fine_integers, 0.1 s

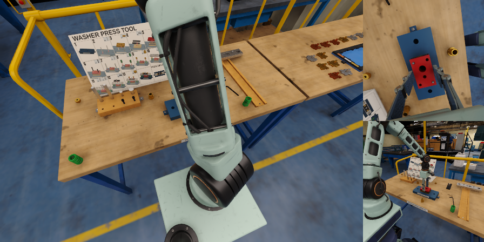R 428 -98 76, 1 0 -100, -100 0 -1, 57. Base. Camera -15 112 625, 50 -18 -85, -34 -94 0
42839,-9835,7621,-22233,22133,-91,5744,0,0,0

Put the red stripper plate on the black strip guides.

42839,-9836,7621,-22232,22137,-90,6965,1,0,0
